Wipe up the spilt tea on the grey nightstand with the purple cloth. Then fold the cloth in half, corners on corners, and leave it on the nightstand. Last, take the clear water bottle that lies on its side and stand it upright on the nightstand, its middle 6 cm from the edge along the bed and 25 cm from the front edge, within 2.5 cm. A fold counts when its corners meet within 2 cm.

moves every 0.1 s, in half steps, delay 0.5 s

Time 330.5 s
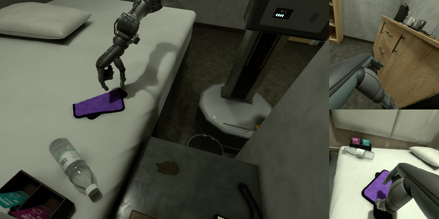C547 R449618389512595471415495448031t518522648i518589649m507552589r488548579l474546571e483563503 L729635335472559424404491528114t518513647i525376648m505376649r485375645l467377622e746628459

R503502501
R501504502
R502510503
R502522506
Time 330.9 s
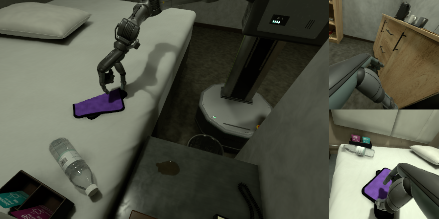C547 R449621389512595471415495448031t518522648i518589649m507552589r488548579l474546571e482568504 L729639335472559424404491528114t518513647i525376648m505376649r485375645l467377622e747634459

R501532509
R501540509
R501542509
R501536509
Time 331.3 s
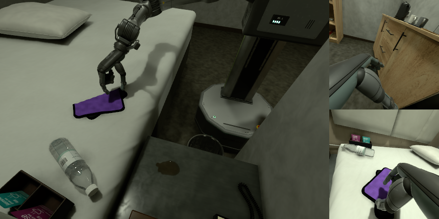C547 R449622389512595471415495448031t518522648i518589649m507552589r488548579l474546571e482569503 L729639335472559424404491528114t518513647i525376648m505376649r485375645l467377622e747634459

R500526507
hold
hold
hold
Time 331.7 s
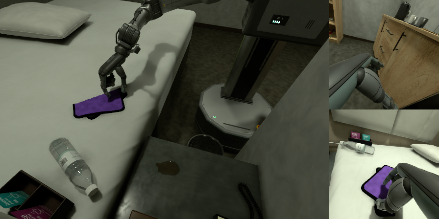C547 R449628390512595471415495448031t518522648i518589649m507552589r488548579l474546571e484572504 L729639335472559424404491528114t518513647i525376648m505376649r485375645l467377622e747634459

hold
hold
hold
R504496502
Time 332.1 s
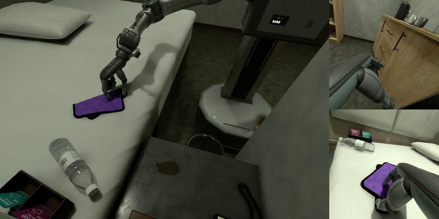C547 R448632391512595471415495448031t518522648i518589649m507552589r488548579l474546571e485577504 L729639335472559424404491528114t518513647i525376648m505376649r485375645l467377622e747634459

hold
hold
hold
hold
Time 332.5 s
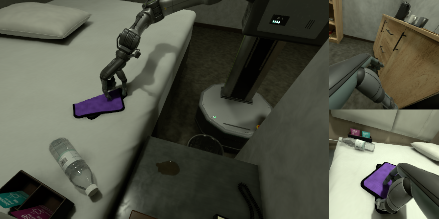C547 R448632391512595471415495448031t518522648i518589649m507552589r488548579l474546571e485577504 L729639335472559424404491528114t518513647i525376648m505376649r485375645l467377622e747634459

hold
R501500502
R501502502
hold
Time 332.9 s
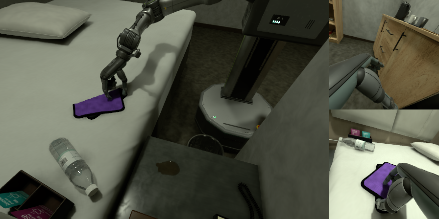C547 R449632391512595471415495448031t518522648i518589649m507552589r488548579l474546571e485577505 L729639335472559424404491528114t518513647i525376648m505376649r485375645l467377622e746634459

R503502501
hold
hold
hold
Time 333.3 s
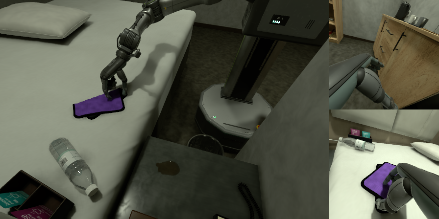C547 R449632392512595471415495448031t518522648i518589649m507552589r488548579l474546571e485577505 L729639335472559424404491528114t518513647i525376648m505376649r485375645l467377622e746634459

R503500501
hold
R501502502
hold
